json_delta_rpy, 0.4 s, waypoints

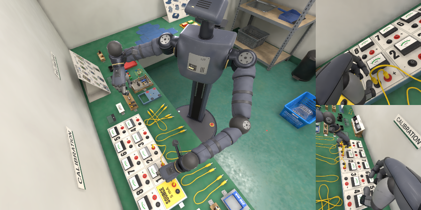R 469 -246 371, -7 19 -98, 93 37 0, 12, tips 18 28 106, 17 66 108, 6 43 74, -10 41 66, -21 39 60. L 680 68 89, -12 -17 -98, -81 58 0, 6, tips 18 -32 106, 18 -62 108, 6 -43 74, -10 -40 65, -22 -39 59. Base. Camera 837 203 975, -47 -36 -81, -50 86 -9

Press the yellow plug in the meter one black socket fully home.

{"right": {"position": {"x": -0.2, "y": 0.1, "z": 0.1}, "thumb": {"thumb_x": 0.2, "thumb_y": -0.5, "thumb_z": 0.2}, "index": {"index_x": 0.6, "index_y": 0.5, "index_z": -0.1}, "middle": {"middle_x": -0.1, "middle_y": 0.2, "middle_z": 0.6}, "ring": {"ring_x": 0.0, "ring_y": 0.0, "ring_z": 0.1}, "little": {"little_x": 0.5, "little_y": 0.0, "little_z": -0.7}}, "left": {"position": {"x": -3.5, "y": -2.5, "z": -1.9}, "grip": 0.05, "thumb": {"thumb_x": 0.0, "thumb_y": -2.2, "thumb_z": 0.2}, "index": {"index_x": -0.1, "index_y": 2.2, "index_z": 0.2}, "middle": {"middle_x": -0.2, "middle_y": -0.1, "middle_z": 0.4}, "ring": {"ring_x": 0.0, "ring_y": -0.1, "ring_z": 0.2}, "little": {"little_x": 0.2, "little_y": 0.0, "little_z": 0.2}}}
